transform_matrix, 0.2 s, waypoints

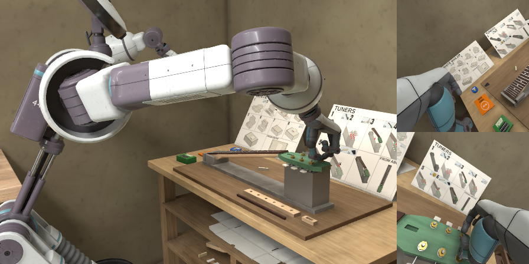R 772 -242 170, -1 1 -100, 100 3 -1, 0, tips 23 44 134, 29 71 136, 9 54 86. L 562 517 352, 0 0 -100, -100 0 0, 42, tips 22 -16 147, 21 -101 148, 9 -55 93. Base. Camera -19 -1274 566, 33 92 -23, 94 -35 -4
right matrix: -0.034 0.999 -0.009 0.772 0.999 0.034 0.007 -0.242 0.007 -0.009 -1.000 0.170; gripper: 0.000; thumb: 0.023 0.044 0.134; index: 0.029 0.071 0.136; middle: 0.009 0.054 0.086
left matrix: 0.001 -1.000 0.005 0.562 -1.000 -0.001 -0.002 0.517 0.002 -0.005 -1.000 0.352; gripper: 0.042; thumb: 0.022 -0.016 0.147; index: 0.021 -0.101 0.148; middle: 0.009 -0.055 0.093
base: 0.000 0.000 0.000

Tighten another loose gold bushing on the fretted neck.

right matrix: 0.131 0.991 -0.011 0.772 0.991 -0.131 0.000 -0.242 -0.002 -0.011 -1.000 0.170; thumb: 0.027 0.060 0.125; index: 0.030 0.056 0.127; middle: 0.009 0.054 0.083
left matrix: -0.003 -1.000 0.008 0.562 -1.000 0.003 -0.001 0.517 0.001 -0.008 -1.000 0.351; gripper: 0.041; thumb: 0.021 -0.017 0.146; middle: 0.009 -0.055 0.092
base: 0.000 0.000 -0.001
